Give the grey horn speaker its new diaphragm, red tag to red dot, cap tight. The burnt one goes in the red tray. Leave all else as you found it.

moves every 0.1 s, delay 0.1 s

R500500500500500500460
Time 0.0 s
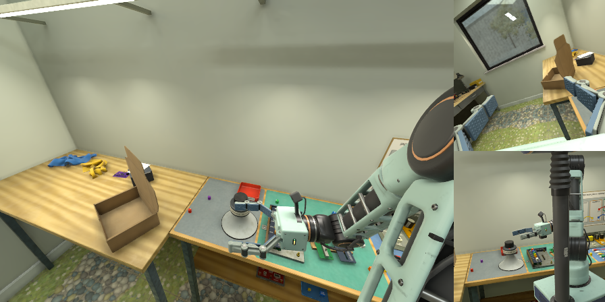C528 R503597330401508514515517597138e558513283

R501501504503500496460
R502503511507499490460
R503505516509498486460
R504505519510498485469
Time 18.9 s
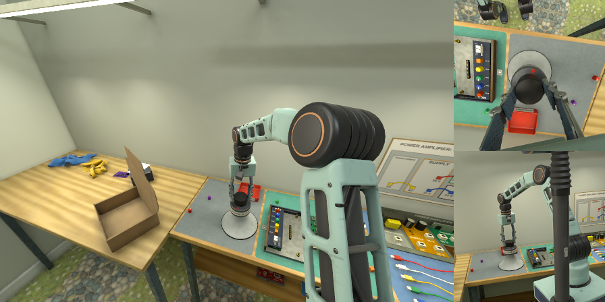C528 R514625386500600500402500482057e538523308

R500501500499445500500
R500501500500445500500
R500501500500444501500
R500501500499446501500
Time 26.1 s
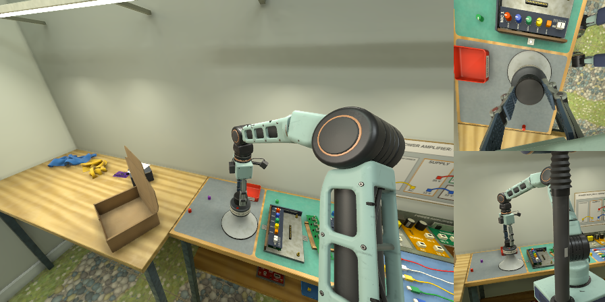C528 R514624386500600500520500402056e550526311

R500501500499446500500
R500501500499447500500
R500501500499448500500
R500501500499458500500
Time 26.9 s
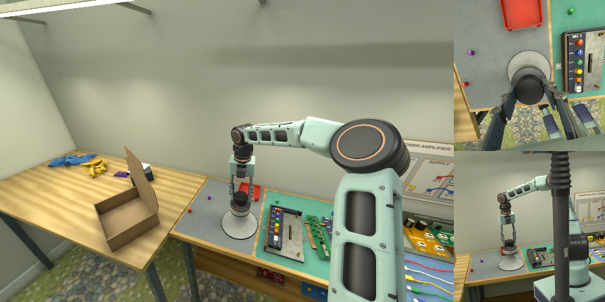C528 R514624386500600500599500484056e560532314

hold
hold
R499489500
R494479499
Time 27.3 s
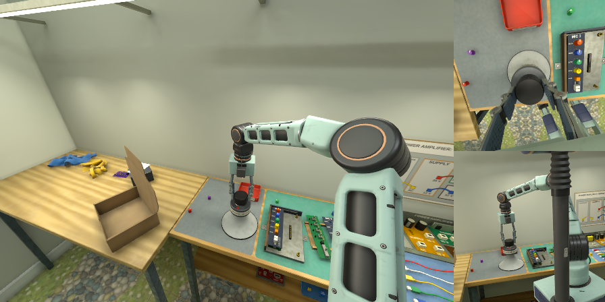C528 R514623386500600500599500484056e560532314

R477479494500504500500
R460486490500508500500
R450496488500511500500
R453508488500511500500
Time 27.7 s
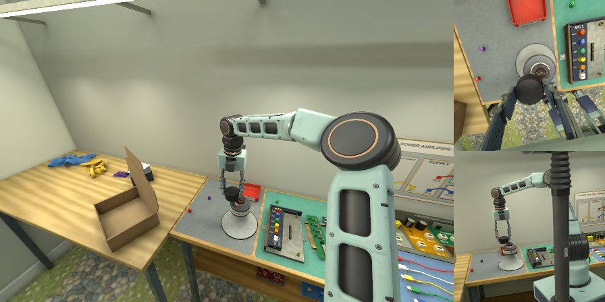C528 R502615383500600500597500476056e554529313

R463528490500511500500
R475545494500511501500
R481552496500510501500
R482553496501510501500
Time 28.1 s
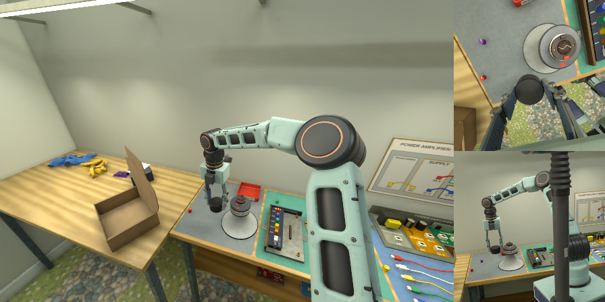C528 R488629379500600499591500460056e545532318

R482551495501510500500
R483549495501509500500
R487538497500507500500
R493527498500505500500
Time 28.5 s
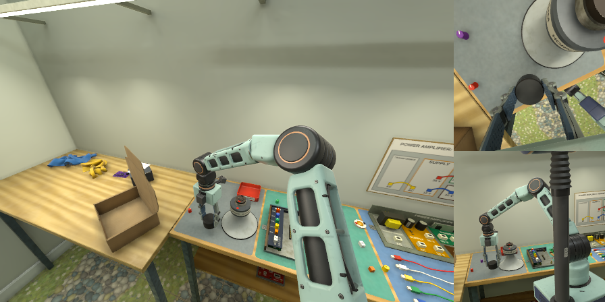C528 R480651377500600500585500447056e539539325

R497519499
R499514499501500501517
R500508500
R501502500500500500500
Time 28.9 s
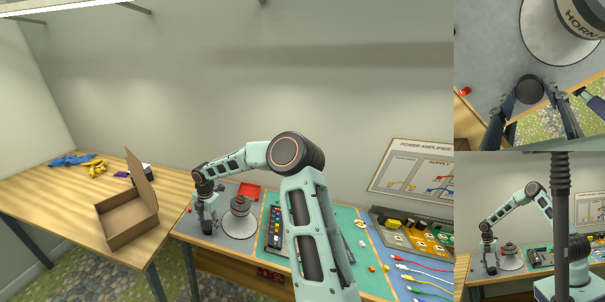C528 R479659377500600500583500445064e536543328

hold
hold
hold
R500490500
R501479500501499500500
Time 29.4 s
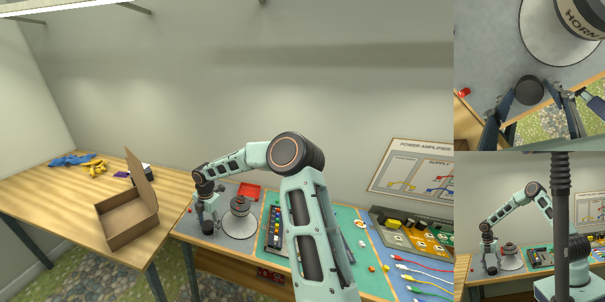C528 R479659377500600500583500445074e536543328

R505469501504495500500e510483487
R509465503507491501500
R512463504510489501500
R513462503511487500500
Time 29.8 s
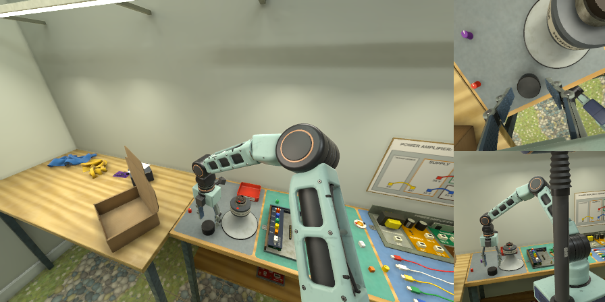C528 R481647378499600506587504451074e540536322

R514461503512486500500
R514463504512487499500
R514462504512487499500
R514463504512487498488
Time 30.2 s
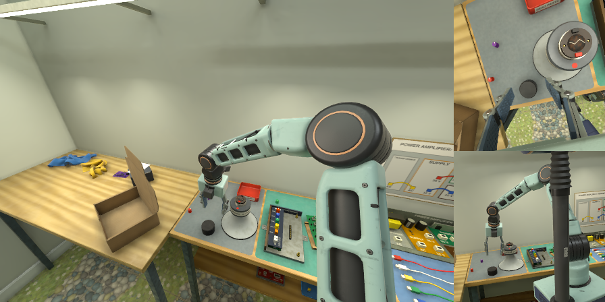C528 R487630379496597524595511471074e546523308

R517465504512487497500
R519471505512487497500
R528483507512487496500
R535496508512488496500
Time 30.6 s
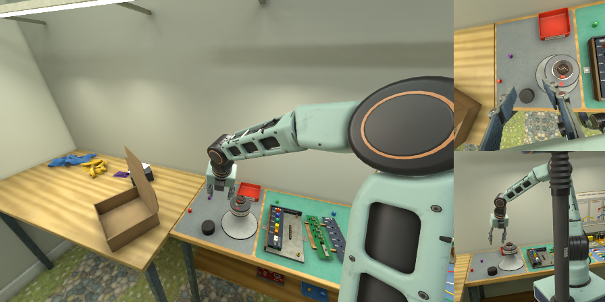C528 R494615381493591541599511492062e549514291

R539504509513488495500
R537507508513489495500
R527509506509492496500
R517510503505496497500
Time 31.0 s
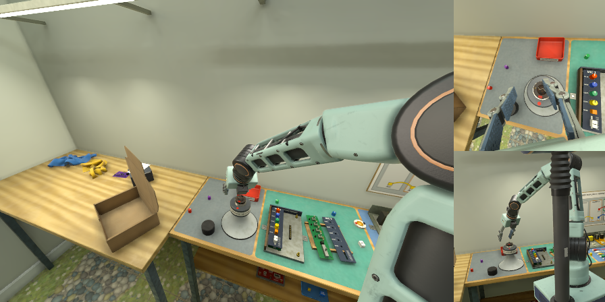C528 R510616384491582556599503512062e550510280

R507507502
R501502500501500499500
hold
R500499500500500500500
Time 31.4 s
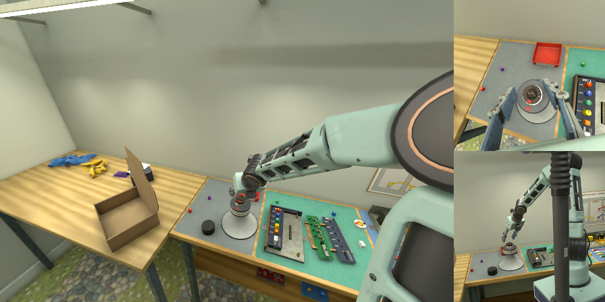C528 R514619385490580559599500516062e549510279

R500500500
R500501500
R499507499
R500512499
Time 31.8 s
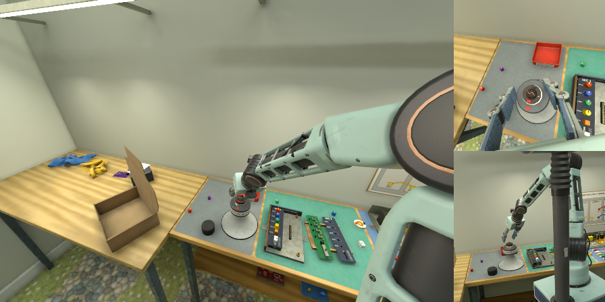C528 R514619385490580559599500516062e549510279

R500514499
R500512499
R500507500
hold
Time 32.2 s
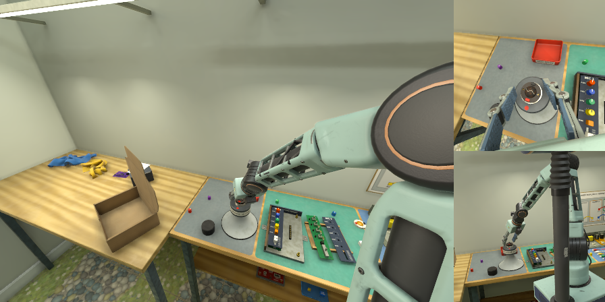C528 R514624385490580559599500516062e547511282

hold
R500499500500500500480
hold
R500500500
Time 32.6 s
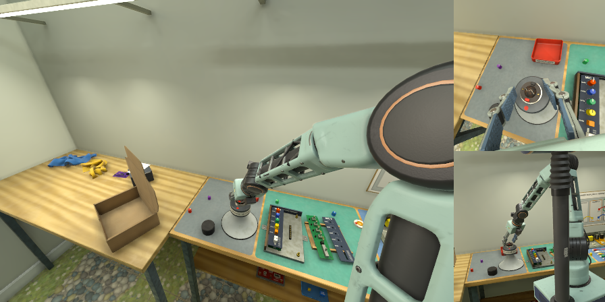C528 R514625385490580559599500516061e547511283

hold
hold
hold
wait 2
R502492503
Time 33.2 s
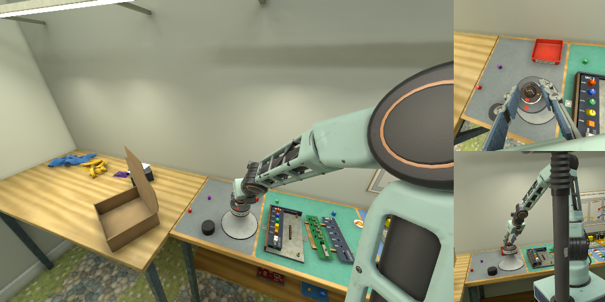C528 R514624385490580559599500516045e547511283

R504484510
R509486526501498500500
R514496540502497501500
R516511545502497501500
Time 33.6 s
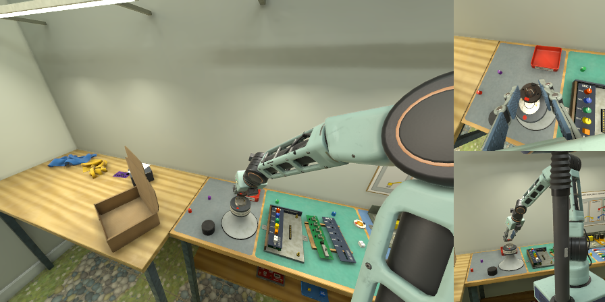C528 R517620393489580560598500518045e552512284

R515523543503497501500
R514530542503497500500
R514532540503497500500
R514532540503497500500
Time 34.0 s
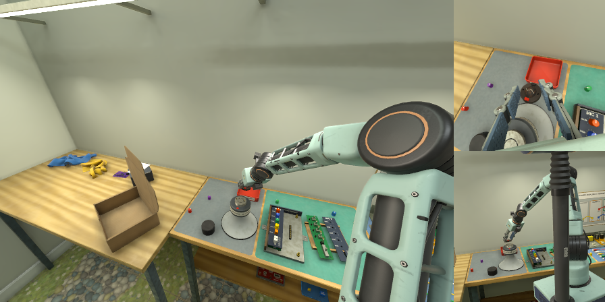C528 R523630411486578561597501522045e561523301

R514531540503497500500
R514530540503497500500
R513529537503497501500
R509526527
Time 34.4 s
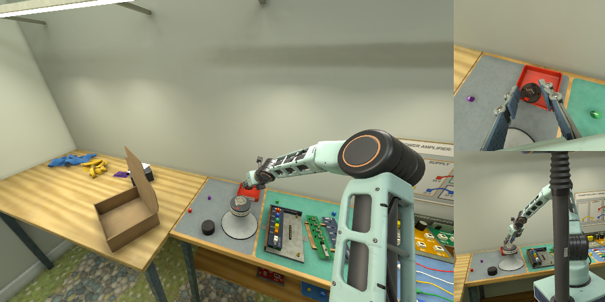C528 R529643429482576563596500527045e568538316

R505519515502499500500
R501509506
hold
hold
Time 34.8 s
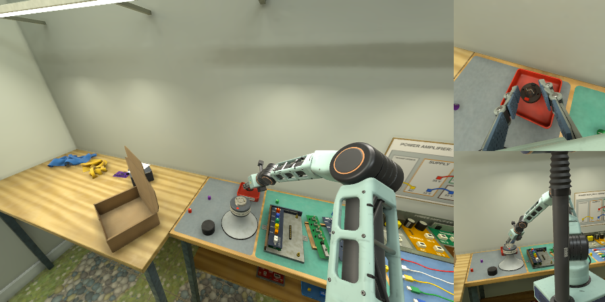C528 R531650435481574564596500528045e570548323

hold
R500508500
R500516500
R499519500
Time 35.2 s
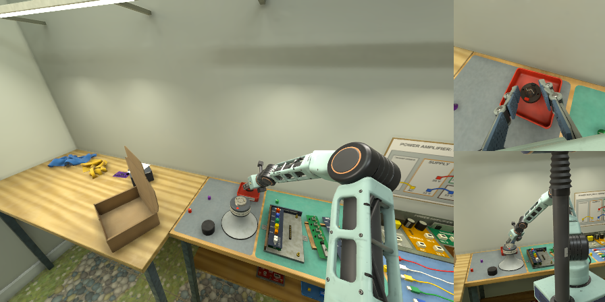C528 R531653435481575564596500528045e569548323

R499517500
R500513500
R500508500500500500511e481498505
Re489498502
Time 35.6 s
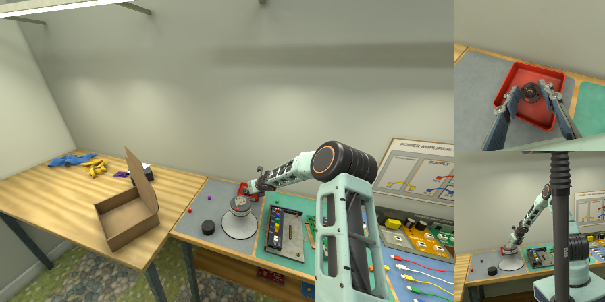C528 R531659435481574564596501528045e561548327

hold
hold
hold
R500501500
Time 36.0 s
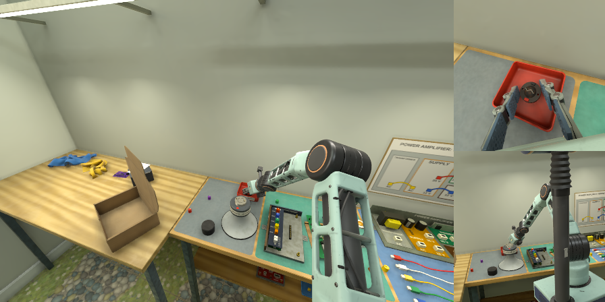C528 R531659435481574564596501528053e558547328

hold
hold
hold
R500492500e525504494
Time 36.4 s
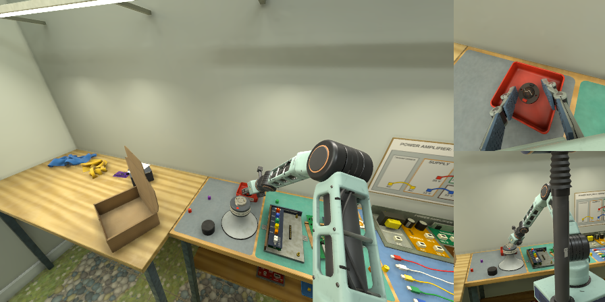C528 R531659435481574564596501528056e559548327

R502480499499501500500e538504488
R511468497498504500500e535498483
R516465492496507501500
R525465489494511502500
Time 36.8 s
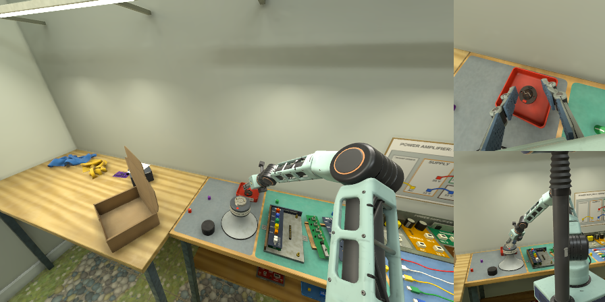C528 R534650434484576563597501524056e570548323

R533465486492514502500
R537467484492516502500
R539470484493517501506
R541474483493518501500
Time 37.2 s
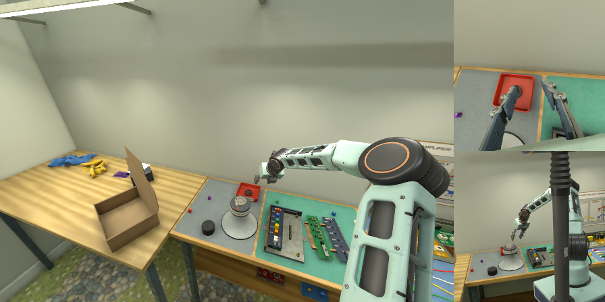C528 R548635427495582557600505502056e577541313

R542479482494518501500
R545484482494518500500
R546490481495518499500
R548495481496518499500
